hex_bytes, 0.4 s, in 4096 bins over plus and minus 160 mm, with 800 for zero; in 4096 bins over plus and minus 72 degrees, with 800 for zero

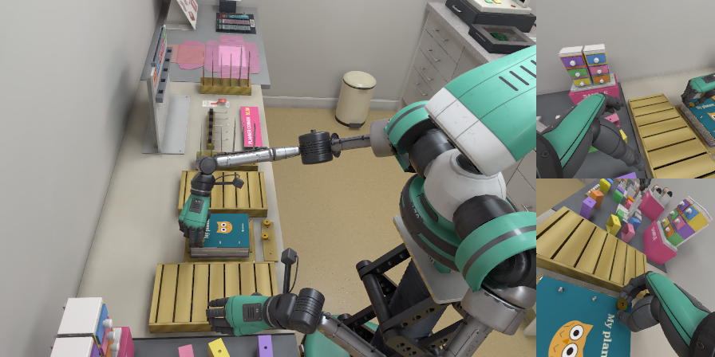R -116 963 823, 0 100 1, -20 1 -98, 20, tips 15 31 124, 24 67 125, 6 63 126, -10 40 66, -21 39 60. L 6 830 525, -10 83 55, 99 1 16, 96, tips 15 12 123, 21 -106 124, 4 -106 125, -13 -107 122, -28 -104 102. Base. Camera 1001, 6 65 75, 100 -9 0

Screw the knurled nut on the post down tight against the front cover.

81A7F18008017F7AACD028007F7802800800800800800800800800800800800800800800800800800800000800800800800800800800800800800800800800800800800800800
